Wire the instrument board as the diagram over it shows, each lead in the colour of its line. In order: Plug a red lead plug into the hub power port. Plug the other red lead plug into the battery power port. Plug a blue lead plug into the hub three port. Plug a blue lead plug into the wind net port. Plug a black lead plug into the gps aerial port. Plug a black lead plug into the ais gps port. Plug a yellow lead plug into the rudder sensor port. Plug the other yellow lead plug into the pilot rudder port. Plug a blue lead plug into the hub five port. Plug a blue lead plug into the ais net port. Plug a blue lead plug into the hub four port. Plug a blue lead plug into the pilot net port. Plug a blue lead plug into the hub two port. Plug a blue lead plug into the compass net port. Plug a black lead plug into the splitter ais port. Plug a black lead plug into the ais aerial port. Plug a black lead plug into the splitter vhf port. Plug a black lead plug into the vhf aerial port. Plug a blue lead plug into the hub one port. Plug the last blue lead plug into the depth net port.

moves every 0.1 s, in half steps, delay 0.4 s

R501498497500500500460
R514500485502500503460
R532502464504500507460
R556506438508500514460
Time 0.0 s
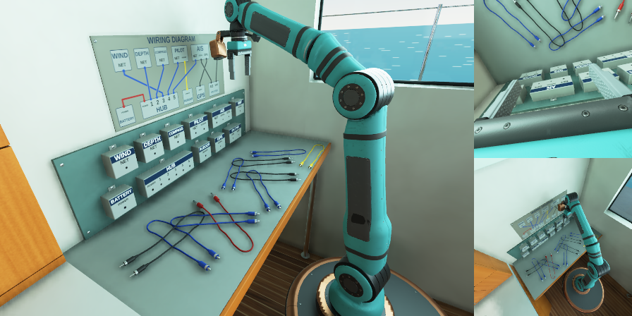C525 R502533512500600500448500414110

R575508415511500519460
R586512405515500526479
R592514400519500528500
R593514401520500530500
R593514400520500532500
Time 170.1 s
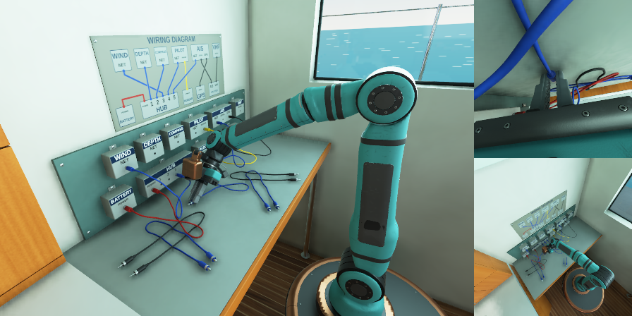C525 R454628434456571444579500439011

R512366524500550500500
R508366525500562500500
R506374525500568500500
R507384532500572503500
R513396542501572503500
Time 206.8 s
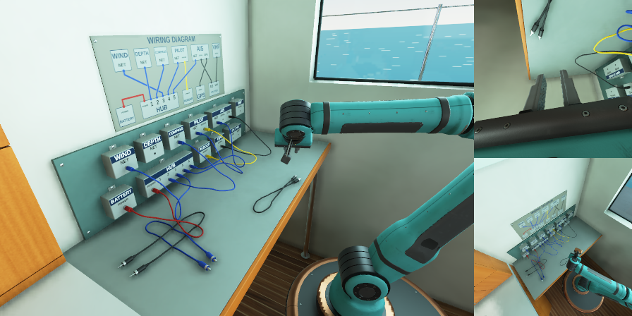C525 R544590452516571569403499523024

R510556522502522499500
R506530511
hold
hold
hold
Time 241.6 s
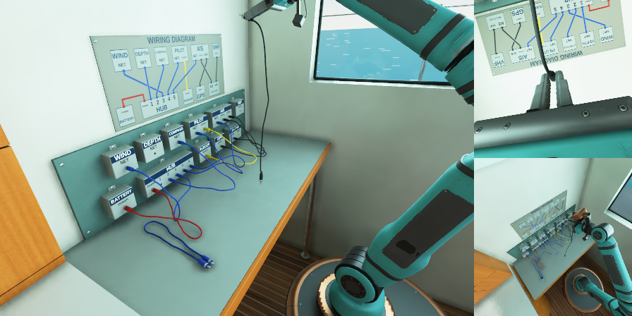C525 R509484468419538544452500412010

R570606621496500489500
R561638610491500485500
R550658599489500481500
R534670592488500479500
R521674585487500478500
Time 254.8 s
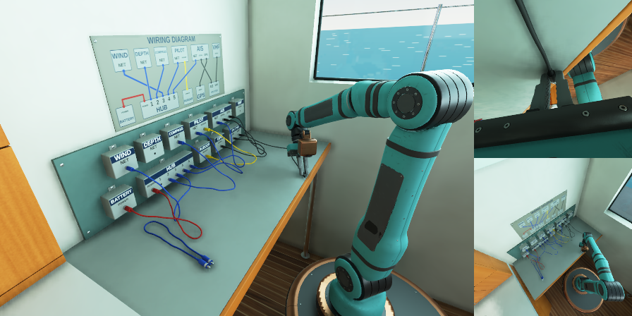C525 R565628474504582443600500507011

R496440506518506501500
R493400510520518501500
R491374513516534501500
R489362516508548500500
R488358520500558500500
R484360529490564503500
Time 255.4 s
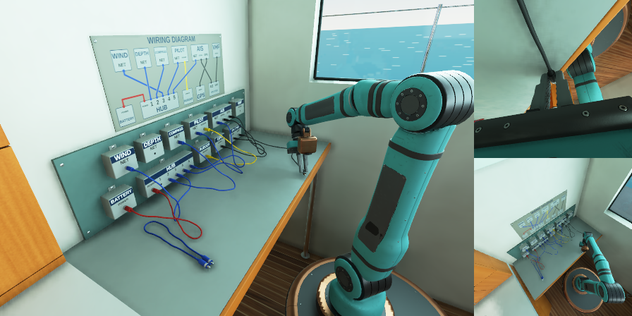C525 R564623475503585447600500506011

R478368542485568504500
R470386561483570506500
R461406575487572507500
R454432590494572505500
R448456601498574504500
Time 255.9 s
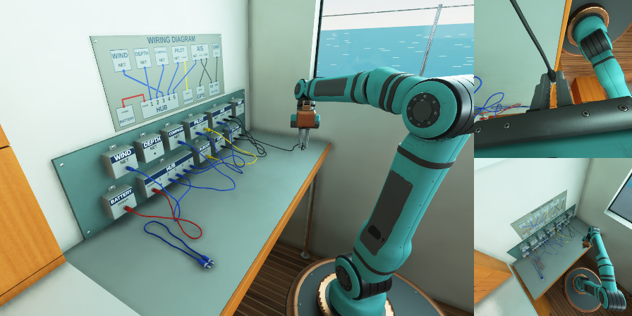C525 R562597479485586452596500471011

R444476606500574503500
R444490608500574503500
R445498609501574501500
R444502610502574501500
R444502611502574501500
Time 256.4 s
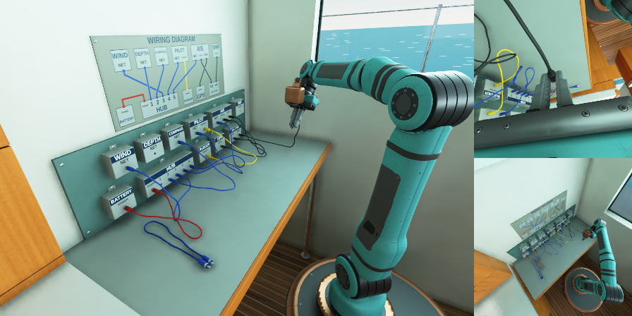C525 R554581494462583458574500433011

R442502612502574501500
R441502615502574501500
R440502617502574500500
R437502623502574500500
R434502626502572500500
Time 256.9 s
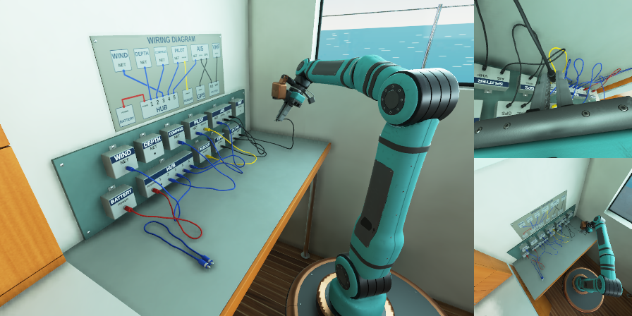C525 R542581518446583484528500404011

R429504627502568500500
R422506625502564502500
R414508619502554501500
R410510608503542501500
R416510585
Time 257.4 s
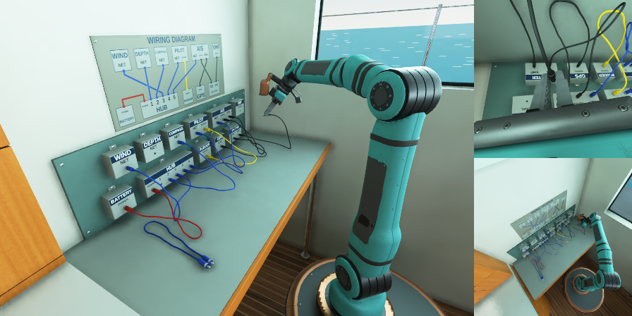C525 R530581542445583512478500402011

R431510561
R454506533
hold
hold
hold
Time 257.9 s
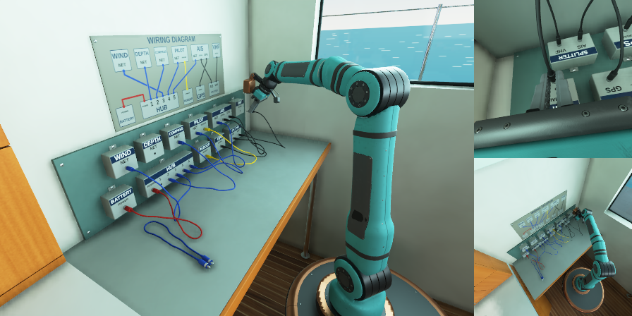C525 R513583564452583528450500414011

hold
hold
hold
R501496497500502500500
hold
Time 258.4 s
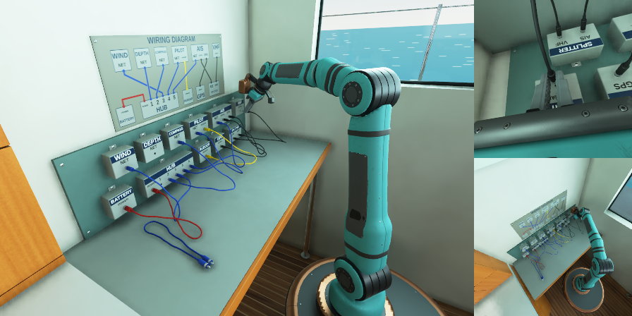C525 R509584567452583529449500414011

R499496498
R496496500
R490496503
R489496504
R487496506
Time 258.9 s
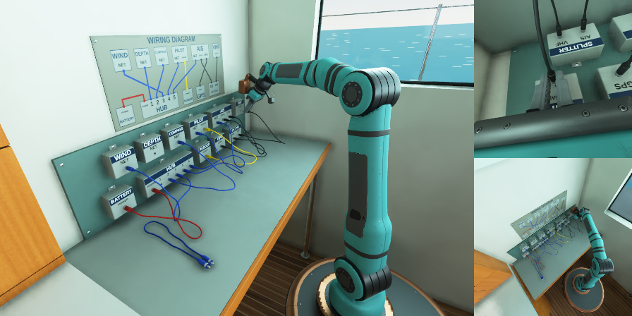C525 R509584567452583529448500414011

R487496506
R487496506
R487496506
R487496506
R485498507
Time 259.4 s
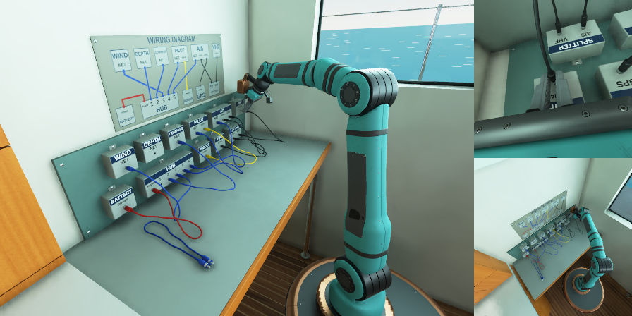C525 R507584568452583529448500414011

R484498508
R484500508
R480500510
R501498497501500502500
hold
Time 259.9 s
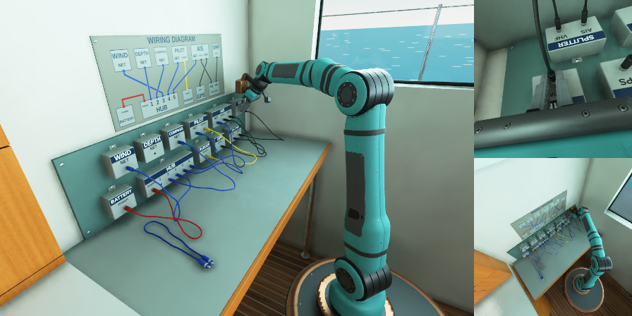C525 R505584569453583529448500414011

hold
R504496495
hold
hold
R502496496501500502500
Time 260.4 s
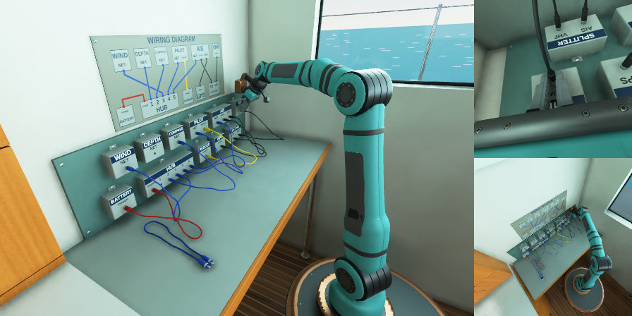C525 R504584570452583529448500414011

hold
hold
hold
hold
R501496497
R501496497500500500500
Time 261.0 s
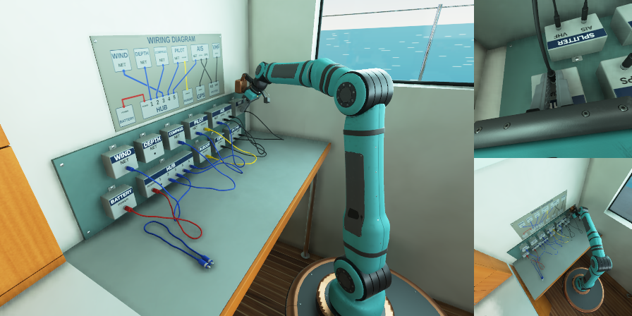C525 R504584570451582529448500414011

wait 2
R501496497500500500510
R501496497500500500506
hold
R501498497
R502498496501500502500
R506498494508500514500
R509498492518500529500
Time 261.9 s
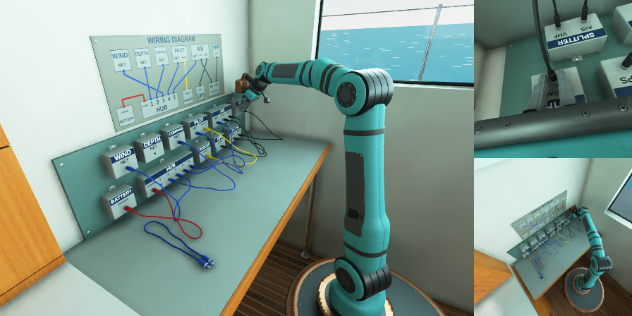C525 R504584570451582529448500414017

R511498491520500530500
R510496494
R505498497
R501498497502500503483
hold
hold
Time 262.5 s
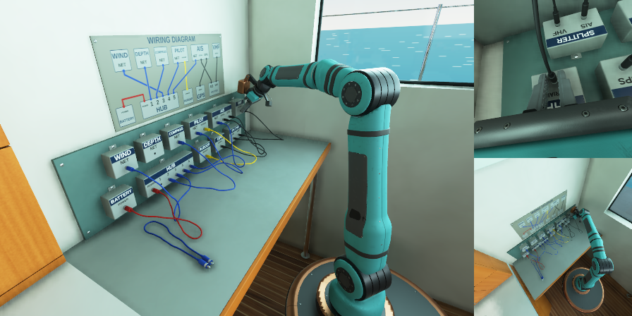C525 R505584569442574534449500414017

hold
hold
hold
hold
R501496497
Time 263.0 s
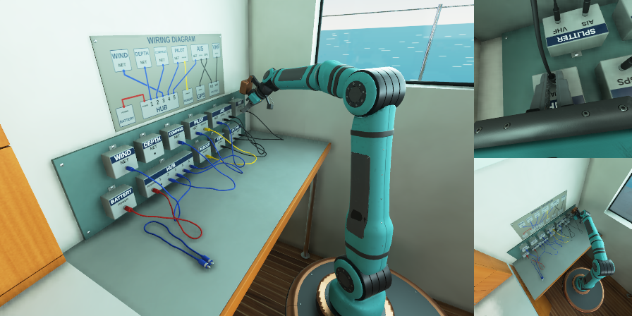C525 R505584569440571536448500414011

R497498499
R492498502
R489500504501500502500
R484502508
R480502510
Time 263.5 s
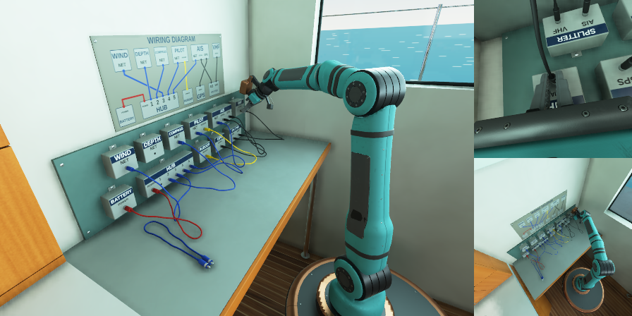C525 R505584569440571536448500414011

R477504512502500503500
R499498498500500500500
hold
hold
hold
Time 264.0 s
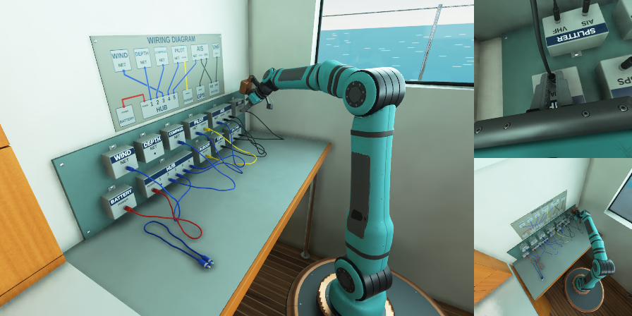C525 R505584569440571536449500414011

hold
hold
hold
hold
hold
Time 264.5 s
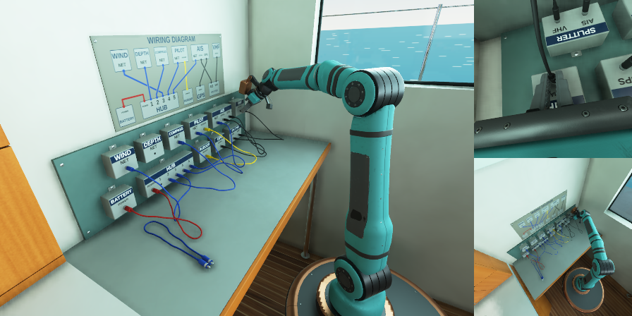C525 R505584570440571536448500414011

hold
R501498497500500500512
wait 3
R511484491501500502500
R527466479504500502500
R544444457505498504500
R555432429504496502500
R552434401501492502500
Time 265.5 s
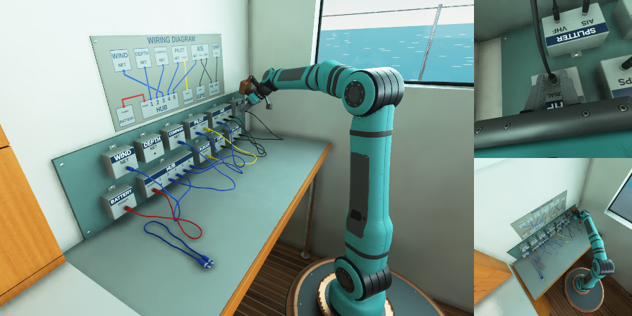C525 R505585570440571536448500414023

R539448377500490500500
R522464362500486500500
R509482355500484500500
R500492352500482500500
R496498350498480501500
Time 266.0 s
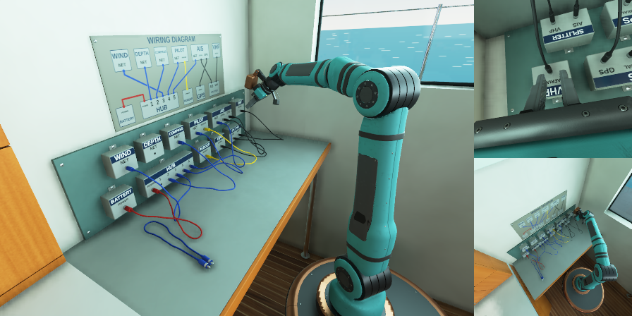C525 R512575561438569536450500413023

R492500349497480499500
R492500348497478499500
R492500350499478498500
R492500349500476500500
R493502350500476500500
